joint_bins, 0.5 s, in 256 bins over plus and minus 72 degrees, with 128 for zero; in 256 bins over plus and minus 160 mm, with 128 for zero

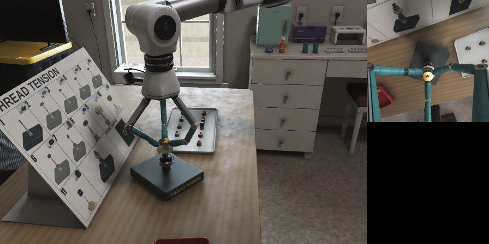R joints 76 25 -88 76 -102 83 0, 570 -43 79, 0 0 -100, -62 -78 0, 27, tips 0 -20 167, 17 10 167, -18 10 168. Torso joints 470. Base. Camera 300 582 494, 30 -84 -45, -95 -32 -3

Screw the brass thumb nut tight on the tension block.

131 128 123 128 131 125 24 40 128 128 128 128 128 128 128 128 128 128 128 128 128
